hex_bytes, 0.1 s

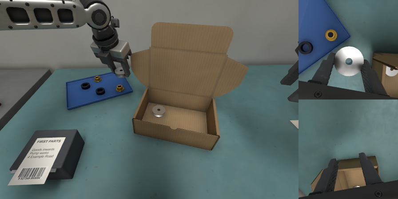R 315 185 242, 5 99 17, -24 17 -95, 41. L -105 265 448, 12 95 29, 92 0 -40, 48. Base. Head 12 42. Camera 407, 0 67 74, 100 0 0

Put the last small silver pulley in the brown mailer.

800800800800800800A1B79496C7DA8177F77CFA82800800800800800
